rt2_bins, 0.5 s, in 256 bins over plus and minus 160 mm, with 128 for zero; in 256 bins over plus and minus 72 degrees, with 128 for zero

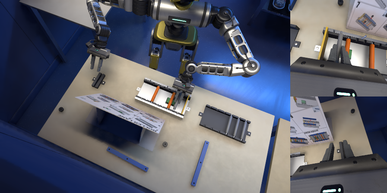R 403 -403 1001, 70 -13 -70, -18 -98 0, 30. L 461 82 911, 66 -13 -74, -20 -98 -1, 14. Base. Camera 927 -18 1979, -39 -7 -92, -21 98 1

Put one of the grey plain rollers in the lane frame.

0 128 128 128 128 128 128 185 127 127 121 128 128 128 254 128 128 128
